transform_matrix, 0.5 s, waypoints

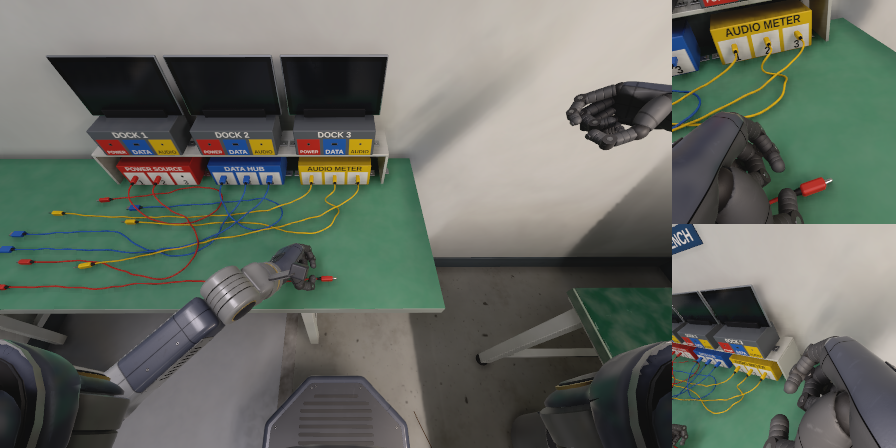R 480 -384 1142, -16 81 -56, 98 20 0, 11, tips 17 29 107, 18 66 108, 6 43 74, -10 40 66, -22 39 60. L 383 49 833, 2 -50 -87, -100 -3 0, 8, tips 17 -31 107, 18 -63 108, 7 -43 74, -10 -40 66, -22 -39 60. Base. Head 0 54. Camera 106 -1 1411, 59 0 -81, 0 -100 0
right matrix: -0.110 0.980 -0.163 0.480 0.549 0.197 0.812 -0.384 0.828 0.000 -0.560 1.142; gripper: 0.011; thumb: 0.017 0.029 0.107; index: 0.018 0.066 0.108; middle: 0.006 0.043 0.074; ring: -0.010 0.040 0.066; little: -0.022 0.039 0.060
left matrix: 0.026 -1.000 0.016 0.383 -0.865 -0.030 -0.501 0.049 0.502 -0.001 -0.865 0.833; gripper: 0.008; thumb: 0.017 -0.031 0.107; index: 0.018 -0.063 0.108; middle: 0.007 -0.043 0.074; ring: -0.010 -0.040 0.066; little: -0.022 -0.039 0.060
base: 0.000 0.000 0.000
head: 0.002 0.942

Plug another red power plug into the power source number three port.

right matrix: -0.110 0.980 -0.163 0.480 0.550 0.197 0.812 -0.384 0.828 0.000 -0.561 1.142; gripper: 0.012; thumb: 0.018 0.029 0.107; index: 0.018 0.065 0.108; middle: 0.006 0.043 0.075; little: -0.021 0.039 0.060
left matrix: 0.023 -1.000 0.005 0.383 -0.866 -0.022 -0.500 0.025 0.500 0.007 -0.866 0.799; index: 0.017 -0.063 0.108; little: -0.021 -0.040 0.060
base: 0.000 0.000 -0.001
head: -0.001 0.940
